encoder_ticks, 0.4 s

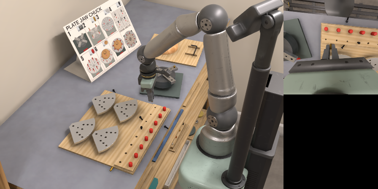R joints 25 9 13 130 -5 47 -19, 368 -85 91, -11 -1 -99, -18 98 1, 7. Torso joints 479. Base. Camera -130 1112 1205, 32 -70 -65, -91 -42 0
2331,2152,2192,3526,1987,2585,1832,7,479,0,0,2048

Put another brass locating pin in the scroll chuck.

2521,2068,2115,3603,2303,2453,1207,0,479,0,0,2048
